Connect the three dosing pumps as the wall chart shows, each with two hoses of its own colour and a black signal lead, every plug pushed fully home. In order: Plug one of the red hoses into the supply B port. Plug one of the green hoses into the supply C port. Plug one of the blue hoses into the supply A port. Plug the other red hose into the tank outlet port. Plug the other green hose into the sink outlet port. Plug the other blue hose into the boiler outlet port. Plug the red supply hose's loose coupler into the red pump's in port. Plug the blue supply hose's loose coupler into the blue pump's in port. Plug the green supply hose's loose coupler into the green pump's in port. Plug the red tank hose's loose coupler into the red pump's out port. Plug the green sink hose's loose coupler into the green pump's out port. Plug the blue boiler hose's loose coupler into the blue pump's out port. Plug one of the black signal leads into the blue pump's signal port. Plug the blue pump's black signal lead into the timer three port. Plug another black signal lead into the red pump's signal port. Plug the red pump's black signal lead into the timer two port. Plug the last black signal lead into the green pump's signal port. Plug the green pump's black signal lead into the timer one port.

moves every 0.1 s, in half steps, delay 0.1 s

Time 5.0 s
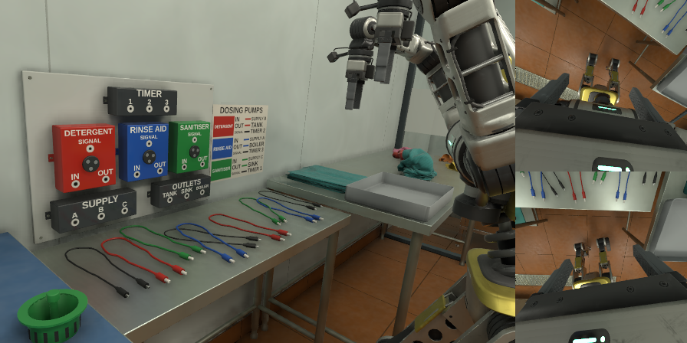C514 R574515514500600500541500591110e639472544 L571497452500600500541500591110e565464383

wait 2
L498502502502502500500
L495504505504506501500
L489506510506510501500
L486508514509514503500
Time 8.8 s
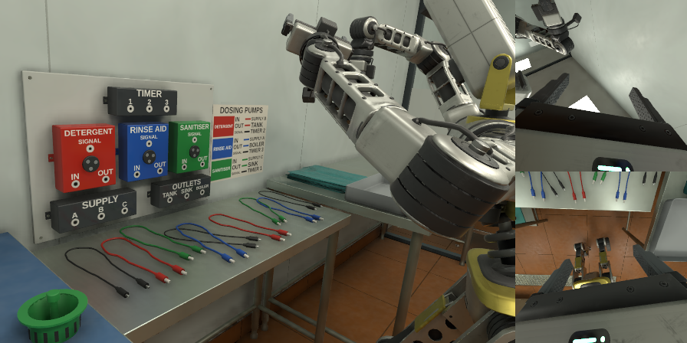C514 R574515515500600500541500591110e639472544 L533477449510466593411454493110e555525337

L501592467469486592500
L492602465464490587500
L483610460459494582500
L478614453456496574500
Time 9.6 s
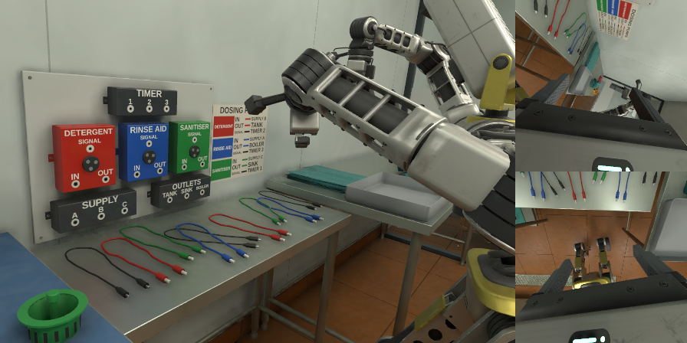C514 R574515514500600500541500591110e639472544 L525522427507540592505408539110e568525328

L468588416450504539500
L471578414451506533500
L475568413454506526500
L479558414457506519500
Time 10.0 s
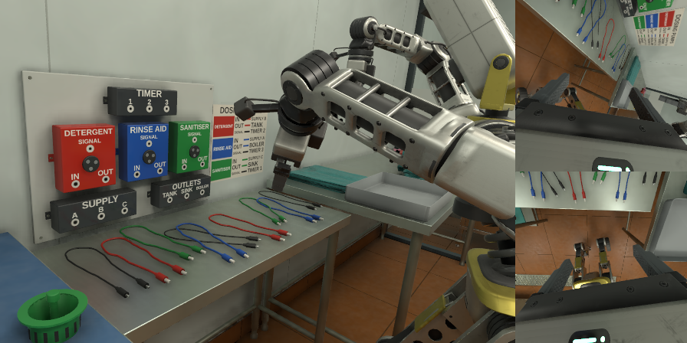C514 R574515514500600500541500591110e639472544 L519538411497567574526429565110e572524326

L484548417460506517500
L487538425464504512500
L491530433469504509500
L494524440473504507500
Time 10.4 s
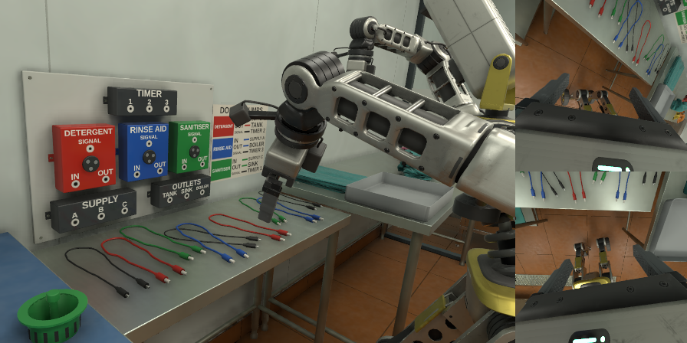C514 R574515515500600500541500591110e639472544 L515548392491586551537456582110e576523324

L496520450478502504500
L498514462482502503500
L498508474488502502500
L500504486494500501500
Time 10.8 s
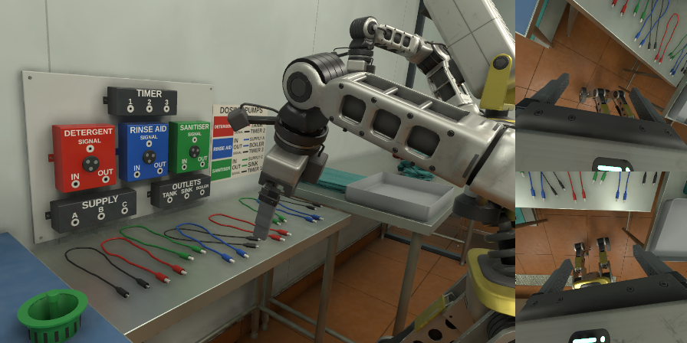C514 R574515514500600500541500591110e639472544 L515552383489591539539468586110e578523323

hold
L500502498498500500500
hold
hold
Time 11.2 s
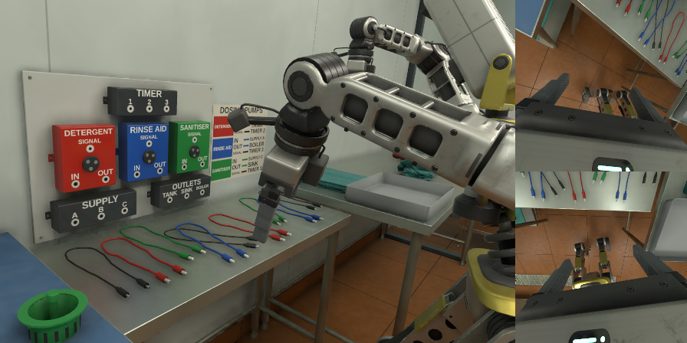C514 R574515515500600500541500591110e639472544 L515552382489592538539469587110e578523323

hold
R500500498498500500500
R496502490494502501500
R495504481488504502500
R491506469481506505500
R489506457473510507500
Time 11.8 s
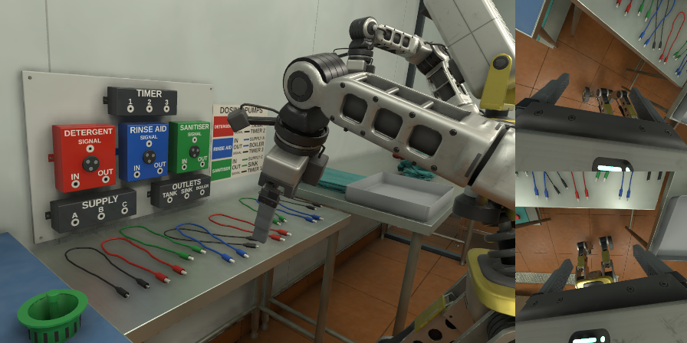C514 R573515512499600495543504590110e639473544 L515552382489592538539469587110e578523323

R487502445464512506500
R485496436456516503500
R484488430450520502500
R483476426441524502500
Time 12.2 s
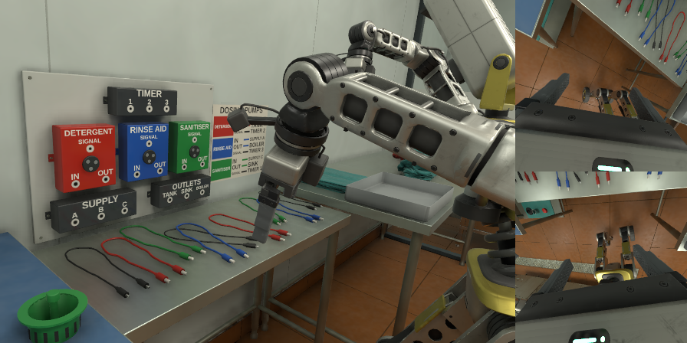C514 R571516501494595471550529582110e638477548 L515552382489592538539469587110e578523323

R483460424435530497500
R481446426430534492500
R479430435422536485500
R475412449415540480500
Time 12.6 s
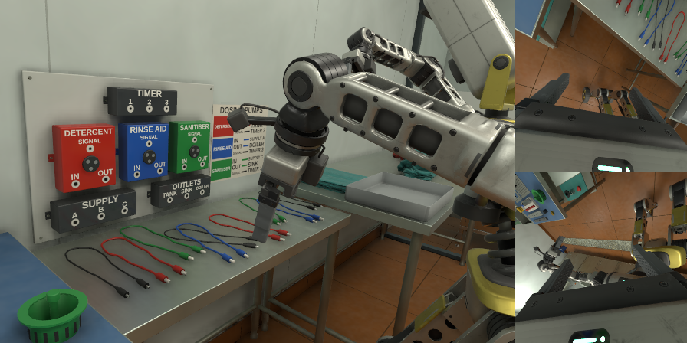C514 R567508485485573433566558548110e638483553 L515552382489592538539469587110e578523323

R471400470412542470500
R465392496407544463500e509554531
R459392523403544455500e513558530
R454396554398542448500
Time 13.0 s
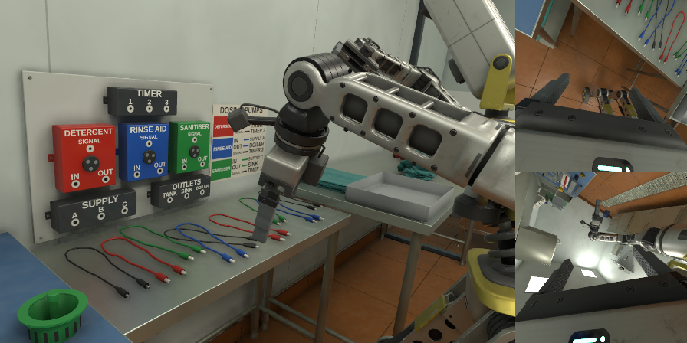C514 R559484478465517408585548477110e641496561 L515552382489592538539469587110e578523323

R449410582395540443500
R445430609394538437500
R447458629393534433500
R451490642393532431500
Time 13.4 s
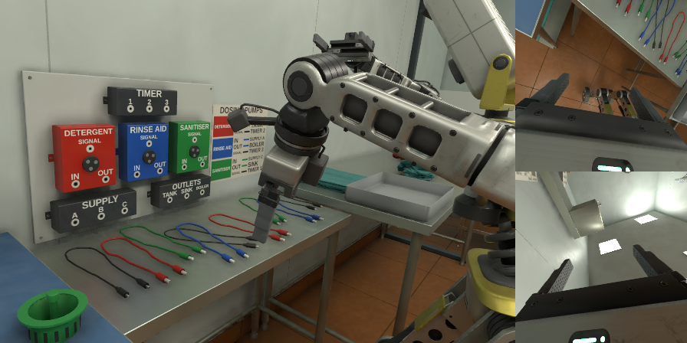C514 R550468494440476424580485442110e645504564 L515552382489592538539469587110e578523323

R456526647393530431500
R468556645393530431500
R480586635395530428500
R496608620399528430500
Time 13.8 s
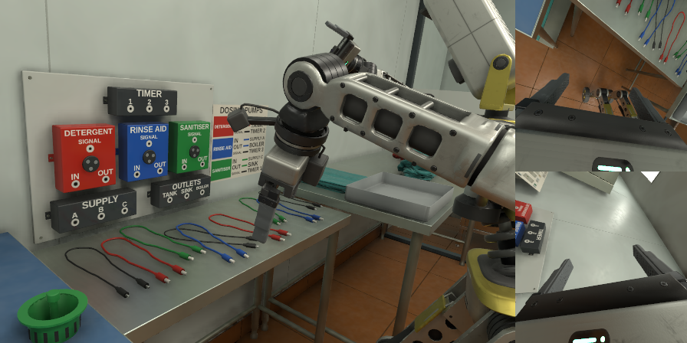C514 R541472525411470466540413472110e653515567 L515552382489592538539469587110e578523323

R513626601401528431500
R532638580406528433500e544524497
R550642555414528433500e542528497
R564640534420528434500
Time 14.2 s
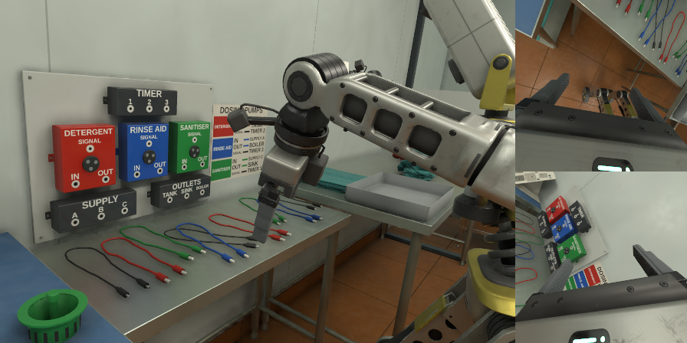C514 R543499548400507497492409541110e663521567 L515552382489592538539469587110e578523323

R576632516426528435500
R585620500433528436500
R593606488441526439500
R598592479450524442500
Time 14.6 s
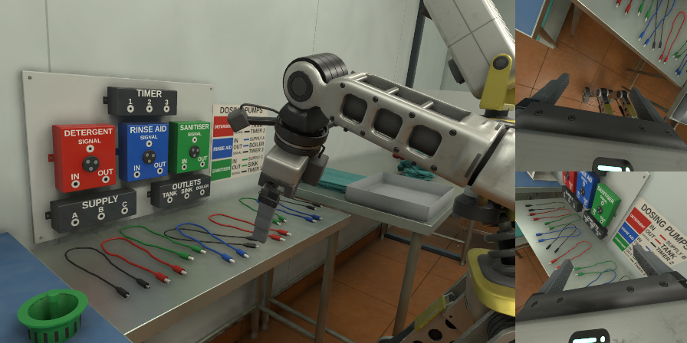C514 R562530551418557499473463589110e675524564 L515552382489592538539469587110e578523323

R597576476456522444500
R595560472461520448500
R588548471467518451500
R580536470474516456500
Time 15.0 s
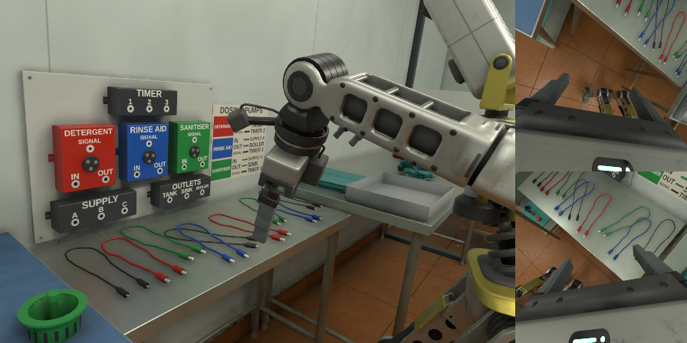C514 R581544546442581488480500598110e680524562 L515552382489592538539469587110e578523323

R571526474480512463500e517492493 Le500500502
R561518480483510468500e516492489
R550512483487508474500e511492494
R536508486491504481500
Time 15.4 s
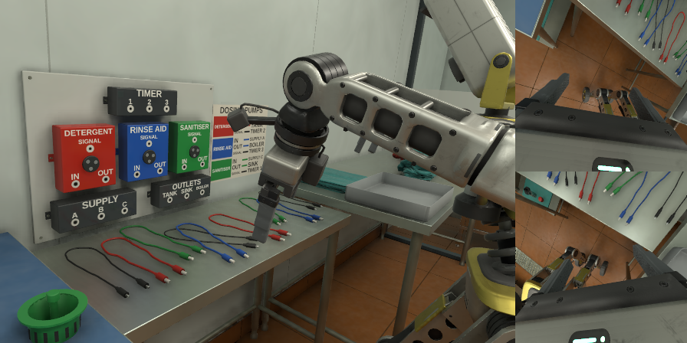C514 R598551540467592478495522597110e685523560 L515552382489592538539469587110e578523323

R523504490494502487500
R513504496
hold
R500500500
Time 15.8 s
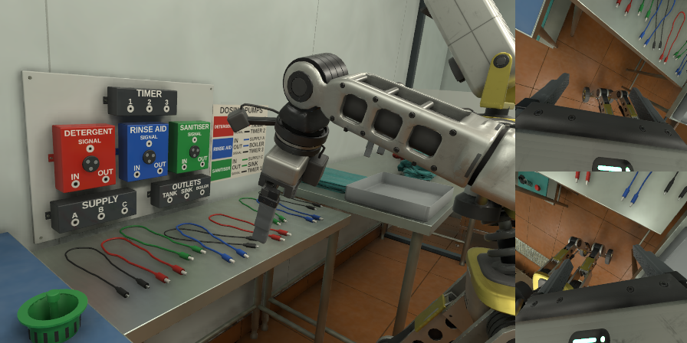C514 R603552538474593475499526597110e685522560 L515552382489592538539469587110e578523323

hold
hold
B500500503
B500500516
B500500534
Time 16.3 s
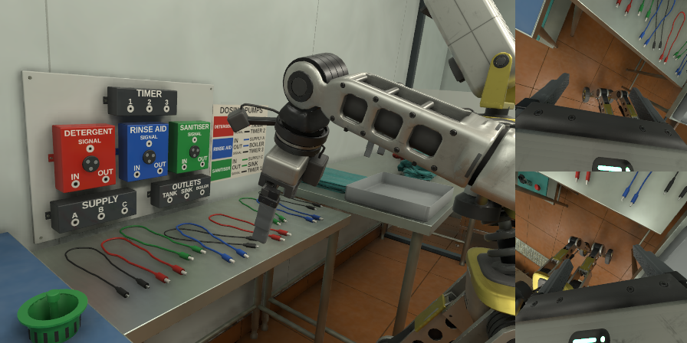C514 R602552538474593474498526597110e685522560 L515552382489592538539469587110e578523323

L502500498 B500500547
R498500498 B500500550
B500500542
B500500525
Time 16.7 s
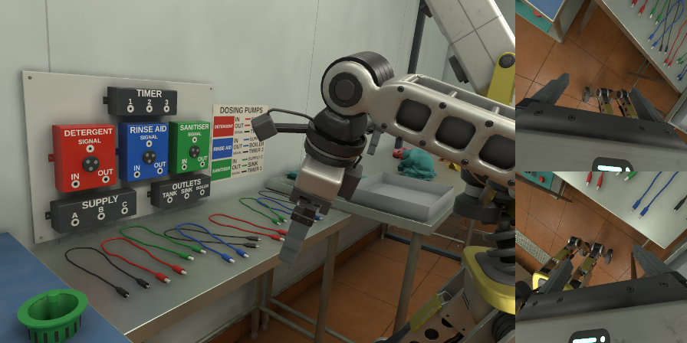C514 R590552533478593472486526596110e669522565 L523552366484592536528469591110e593523316

B503500507
R502500502 L498500502 B513500499
B528500499
B541500500
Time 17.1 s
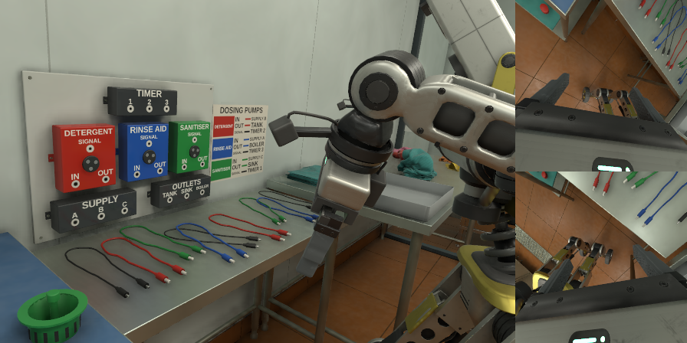C514 R585552531479593471482526595110e662522566 L525552362482592535524469592110e597523315

B551500500
B558500500
B560500501
B558500501
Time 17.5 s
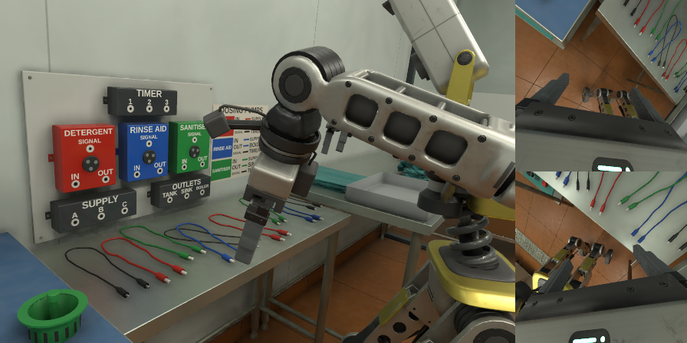C514 R564552536479593471482526595110e642522572 L504552367482592535524469592110e576523320

B553500500
B545500500
B533500500
B519500500
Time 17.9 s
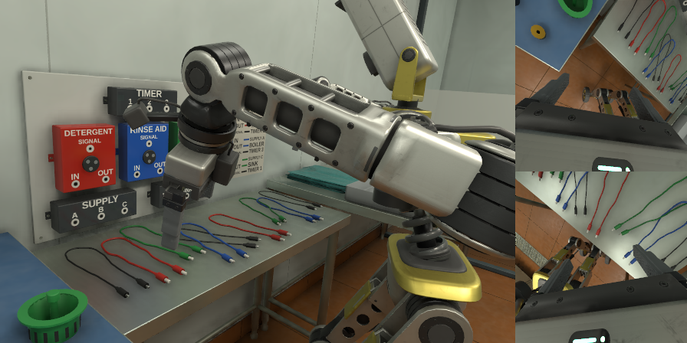C514 R539552543479593470482526595110e616522578 L479552374483592535524469592110e550523327

B507500498
B506500487
B513500470
R498502502 L497500505 B522499454
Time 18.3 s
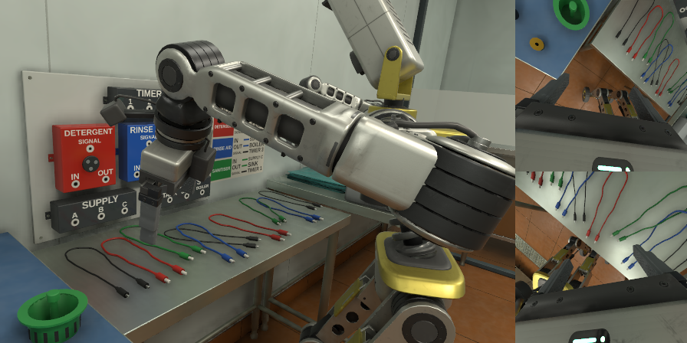C514 R537552544478593471483526595110e615522579 L475552376483592536525469592110e546523328

B529498442
R500500502 L498500502 B532498435
R500500502 L498500502 B533498433
R500500500500502500500 B531499438
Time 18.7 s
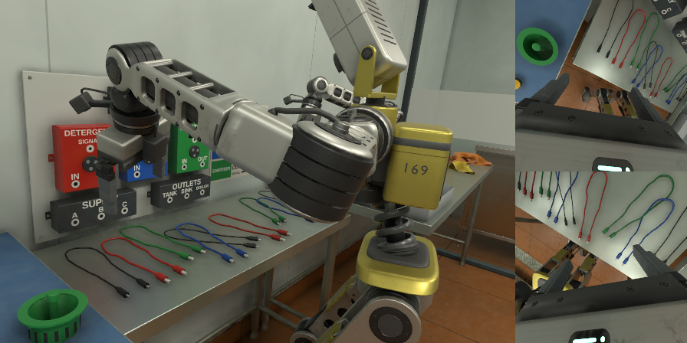C514 R543552556474593475499526597110e625522576 L453552400489592538540469586110e516523340

B526499447
B519499461
B510499478
L501500496
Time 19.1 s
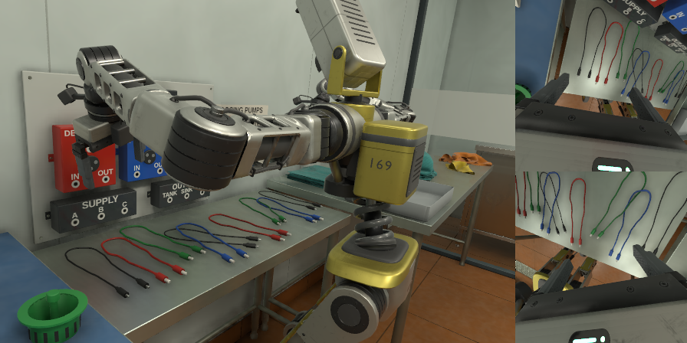C514 R549552566470593480516526595110e634522573 L435552427495592539553469579110e488523358

R500498498500498500500 L503500493
hold
hold
hold
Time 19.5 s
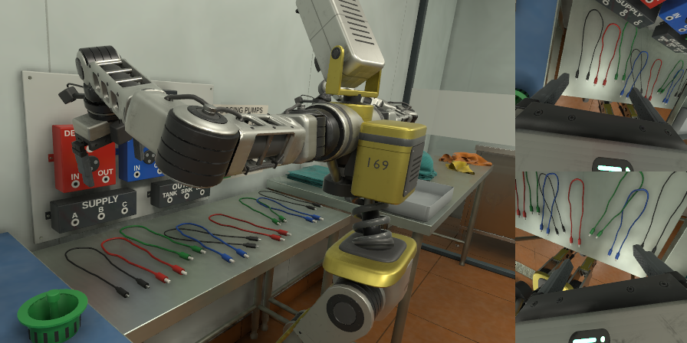C514 R550552567470593480516526595110e635522573 L435552428496592539554469578110e487523359

hold
R499500496500500500460 L505508503498484500460
R497500494500498500460 L512518508496466501460
R499500496500498500460 L518528513494444499460
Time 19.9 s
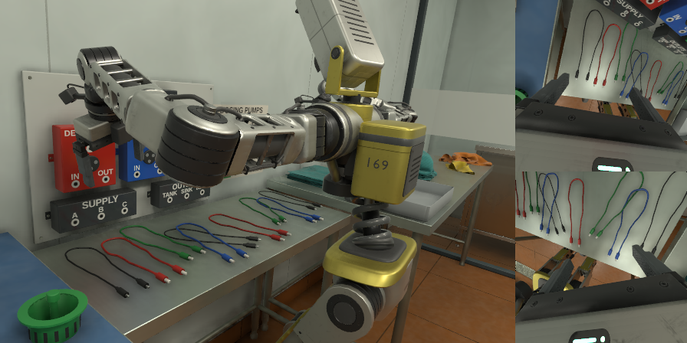C514 R550552566470593480516526595092e635522573 L435553429494592538551470581108e487523359

R500500500500500500460 L523538516491428495460
L526542520490420489462
L528544520493416483500
R500500500 L528544520496416478500
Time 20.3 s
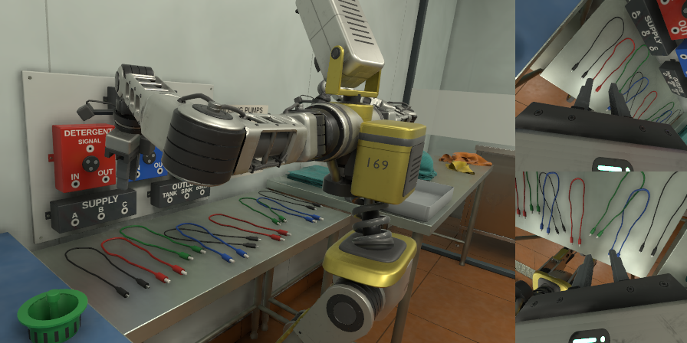C514 R550552566470593479515526595030e635522573 L440560432481595526505475597030e488522358

L530544519498416478500
L530544519501414480500
L530544521499412484500
L528544520496410490500
